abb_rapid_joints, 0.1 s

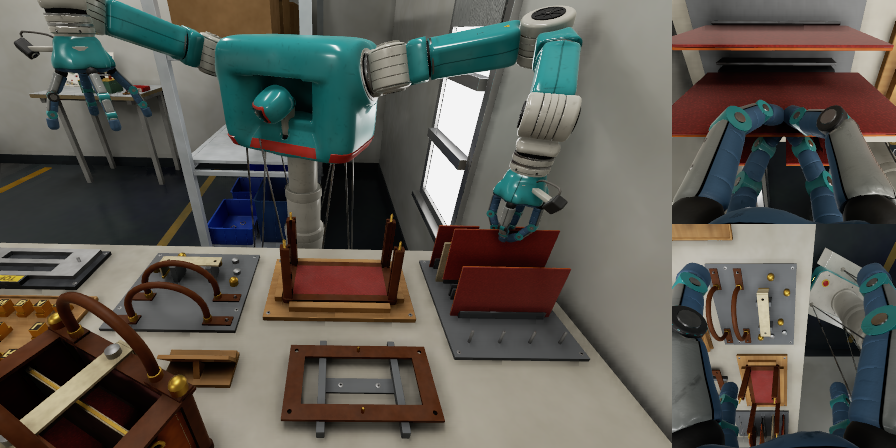R joints 103 44 -76 82 108 -96 -99, 492 -127 1161, 0 0 -100, -94 35 0, 126, tips 0 -73 123, 72 0 123, 0 72 123, -72 0 123. L joints 97 122 -118 112 -83 67 -17, 269 594 987, 2 1 -100, 94 -34 2, 2, tips 0 8 122, 9 0 122, 0 -8 123, -8 0 123. Torso joints 492. Base. Camera 851 498 1306, -78 -34 -53, -41 91 3
T_ROB_R: MoveAbsJ [103.4,43.8,-76.0,81.6,107.9,-95.8,-99.2], vmax, fine, tool0;
T_ROB_R: g_MoveTo 126.1;
T_ROB_R: Set_thumb [0.0,-72.6,123.2];
T_ROB_R: Set_index [72.4,0.0,123.3];
T_ROB_R: Set_middle [0.0,72.4,123.3];
T_ROB_R: Set_ring [-72.4,0.0,123.3];
T_ROB_L: MoveAbsJ [97.1,121.6,-118.3,111.7,-82.7,66.9,-16.7], vmax, fine, tool0;
T_ROB_L: g_MoveTo 2.3;
T_ROB_L: Set_thumb [0.0,8.1,122.4];
T_ROB_L: Set_index [8.7,0.0,122.0];
T_ROB_L: Set_middle [0.0,-7.6,122.6];
T_ROB_L: Set_ring [-7.5,0.0,123.0];
Set_torso [492.4];
Set_base [0.0,0.0,0.0];

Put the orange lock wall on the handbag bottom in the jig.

T_ROB_R: Set_thumb [0.0,-72.5,123.2];
T_ROB_R: Set_index [72.3,0.0,123.3];
T_ROB_R: Set_middle [0.0,72.3,123.3];
T_ROB_R: Set_ring [-72.3,0.0,123.3];
T_ROB_L: MoveAbsJ [97.8,121.5,-114.2,117.1,-83.2,70.6,-10.0], vmax, fine, tool0;
T_ROB_L: g_MoveTo 0.0;
T_ROB_L: Set_thumb [0.0,-10.0,110.1];
T_ROB_L: Set_index [-16.0,0.0,103.2];
T_ROB_L: Set_middle [0.0,18.9,102.4];
T_ROB_L: Set_ring [20.4,0.0,102.0];
